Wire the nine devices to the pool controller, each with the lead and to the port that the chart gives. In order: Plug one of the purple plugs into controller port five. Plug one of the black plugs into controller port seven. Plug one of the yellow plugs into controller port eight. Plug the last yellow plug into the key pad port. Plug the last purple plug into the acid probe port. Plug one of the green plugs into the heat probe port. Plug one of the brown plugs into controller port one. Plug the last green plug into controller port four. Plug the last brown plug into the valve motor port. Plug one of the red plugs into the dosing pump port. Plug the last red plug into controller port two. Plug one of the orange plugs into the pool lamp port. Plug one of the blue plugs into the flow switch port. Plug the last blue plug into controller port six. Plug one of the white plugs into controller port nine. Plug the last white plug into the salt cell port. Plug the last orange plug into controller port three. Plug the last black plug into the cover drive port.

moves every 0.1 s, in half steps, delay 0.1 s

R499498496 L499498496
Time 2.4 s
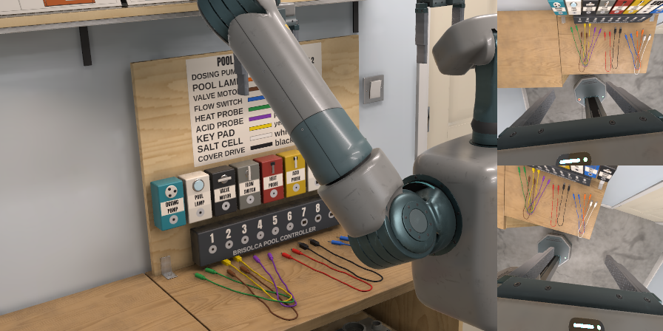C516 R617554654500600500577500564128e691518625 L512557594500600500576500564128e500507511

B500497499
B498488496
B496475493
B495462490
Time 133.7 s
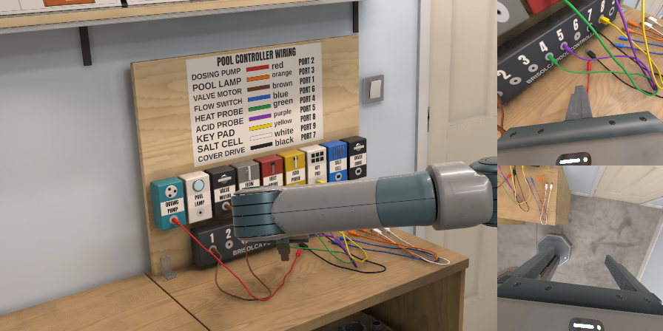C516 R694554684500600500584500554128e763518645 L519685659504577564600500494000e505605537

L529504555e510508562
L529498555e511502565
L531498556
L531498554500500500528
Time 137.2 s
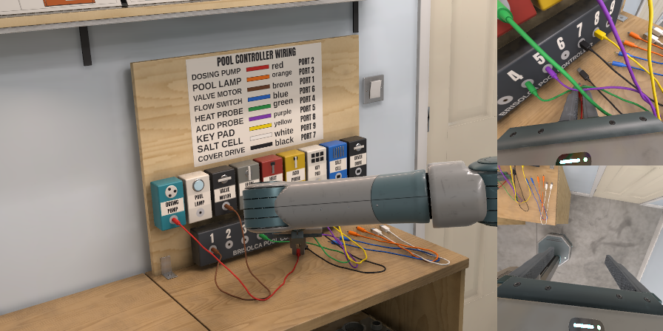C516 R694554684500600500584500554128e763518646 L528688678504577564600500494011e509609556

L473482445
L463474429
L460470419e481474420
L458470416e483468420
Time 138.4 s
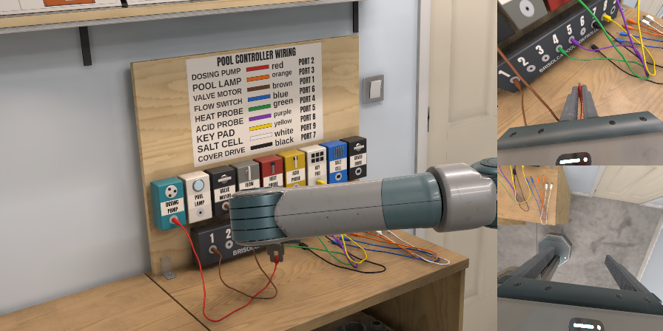C516 R694554684500600500584500554128e763519645 L511677643503576564600500494011e505599516

L459472415
L459472414
L457470414e516488419
L457470414
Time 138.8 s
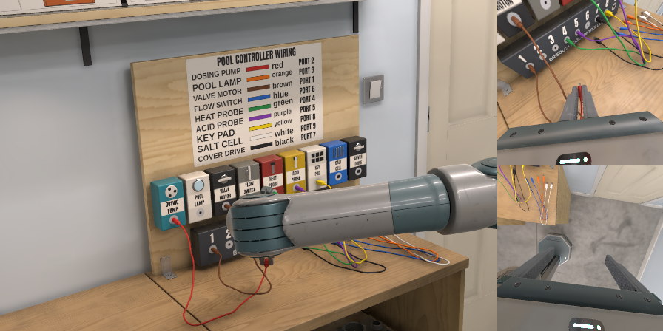C516 R694554684500600500584500554128e763518645 L504673629504576564600500494011e507598502

L459470415
L459470415
L458466416500498500500
L461462428498494501500
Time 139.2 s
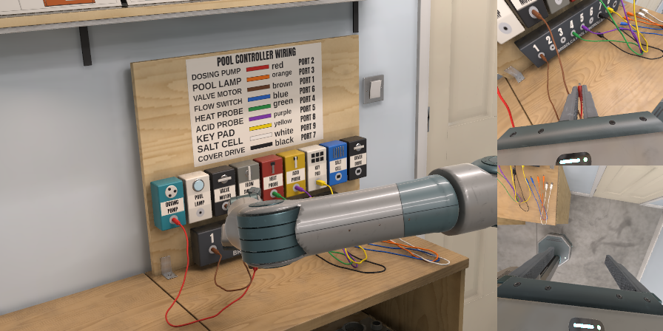C516 R694554684500600500584500554128e763518646 L497668616504576564600500494011e511597490

L477454477498482501500
L499448537496468501500
L517444591496458499500
L527444619494452500500
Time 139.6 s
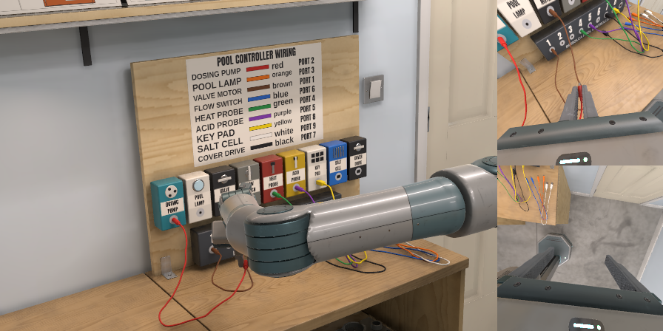C516 R694554684500600500584500554128e763518646 L493663611499577564600500502011e512596487

L533444628496450499500e464468641
L536444629496450501500e469466659
L536444629496450501500
L535448625496452499500
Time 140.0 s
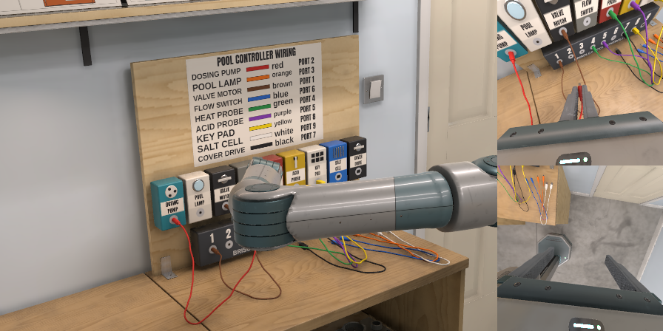C516 R694554684500600500584500554128e763518646 L497655631483579559596500528011e506592506

L527474621498456499500
L518508609498462499500
L504550586
L491580562500486500500e508534585
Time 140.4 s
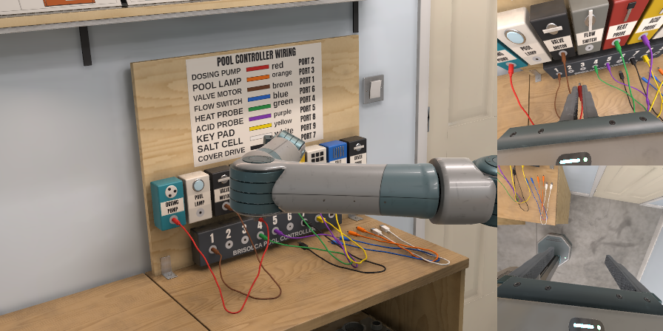C516 R694554684500600500584500554128e763518646 L502651652469581550585500552011e505589538

L478598541e506544554
L468600529e505546536
L453586516e504540522
L438568510e503534510
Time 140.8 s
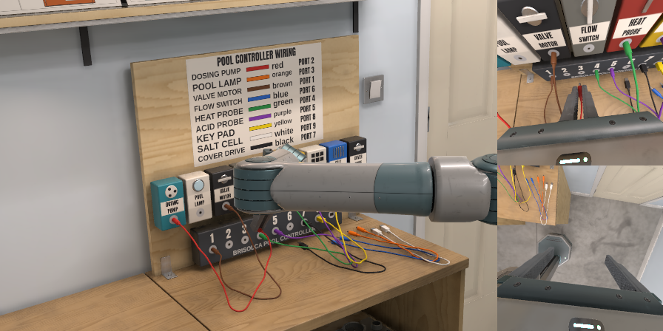C516 R694554684500600500584500554128e764518646 L498665660467581549583500556011e506596545

L429548504e502524506
L429538504e502518508
L444528508
L462522514
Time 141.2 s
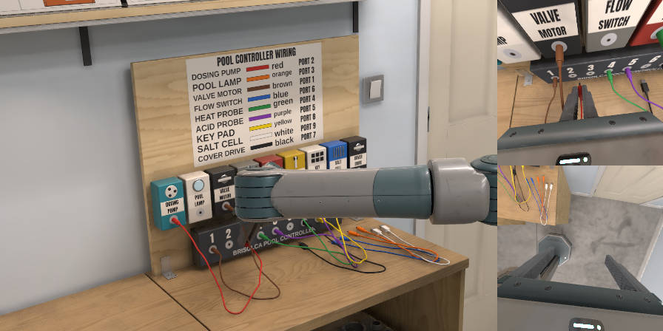C516 R694554684500600500584500554128e764518646 L489673661468581549583500555011e506598545

L480512511
hold
hold
hold
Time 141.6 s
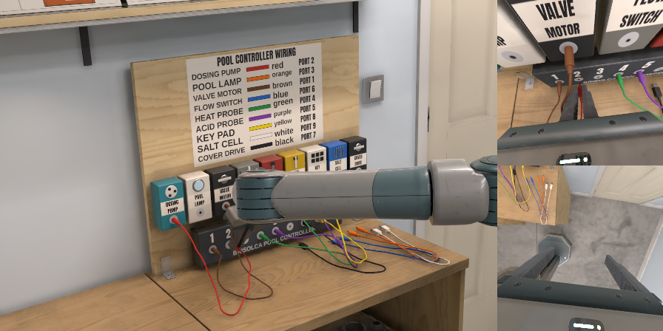C516 R694554684500600500584500554128e764518645 L484676663468581549583500555011e506600547

L495498505502500501500
L491500513
L487500520
L487498520
L487498520
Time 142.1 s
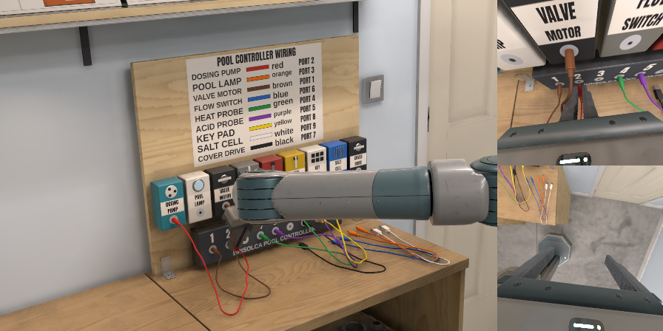C516 R694554684500600500584500554128e764518646 L482677665467580550583500555011e507601549

L487496520
hold
hold
L491496513
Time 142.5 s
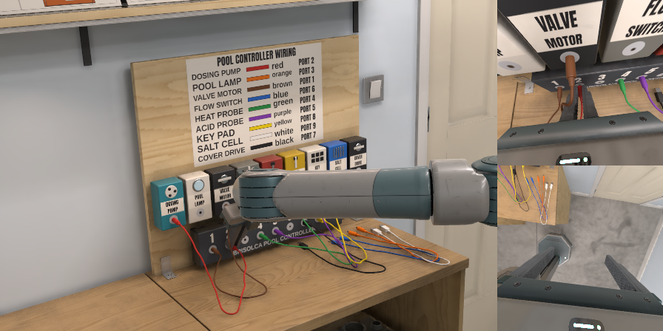C516 R694554684500600500584500554128e763518646 L481677667468581549583500555011e507601552

hold
hold
hold
L493496512
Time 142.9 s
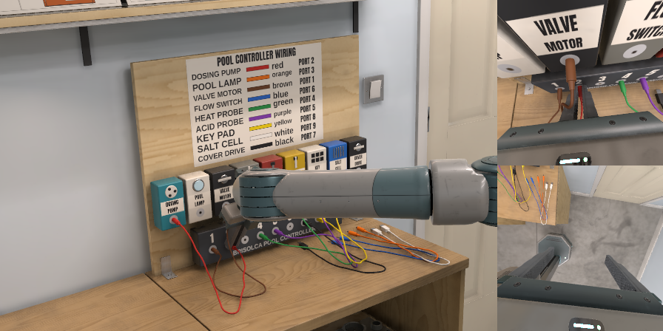C516 R694554684500600500584500554128e763518646 L481677667468581548583500555011e507601552

L491496515
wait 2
L494496510
L495496505
hold
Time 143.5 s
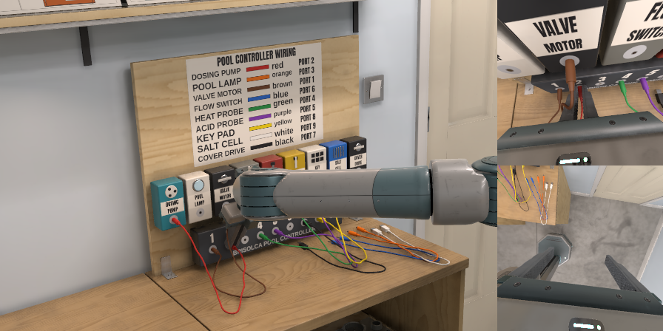C516 R694554684500600500584500554128e763518646 L481677667468582548583500555011e508601553

hold
hold
L497496505505500503510
L500494500
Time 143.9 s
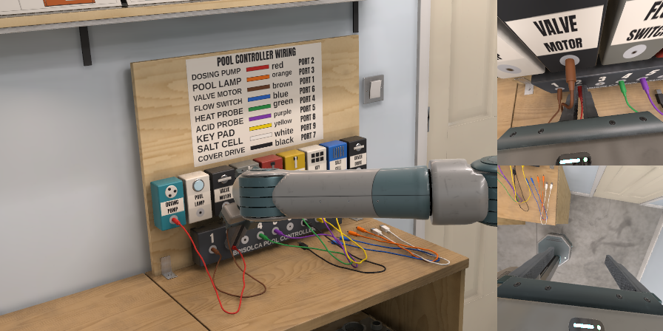C516 R694554684500600500584500554128e763518646 L481677667468581548583500555011e507601552

L508480492
L520460482502500501500
L529434461e490466461
L536414447e486458448
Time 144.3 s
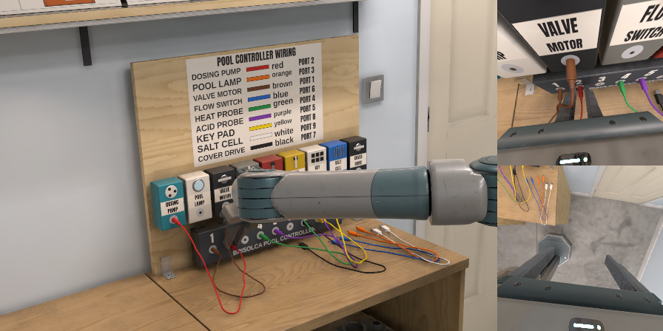C516 R694554685500600500585500553128e764518646 L482674666467580550583500555021e506599548

Re497500503 L540402438e488452439
L543400435e492452436
L543398435
L548402440
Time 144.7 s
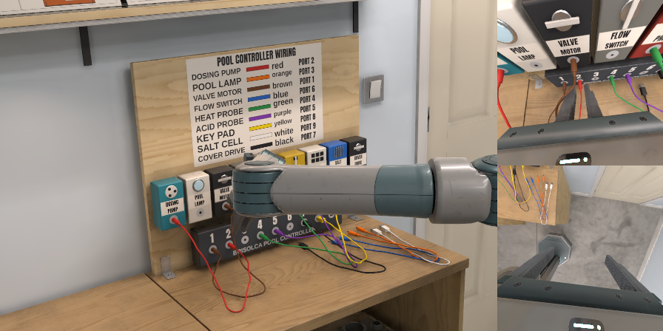C516 R694554684500600500584500554128e763518645 L488659657466580550583500556021e505591538

L571416463497498497500
L595438492495496497500
L618466525493494496500
L630488547493494496500e516474601
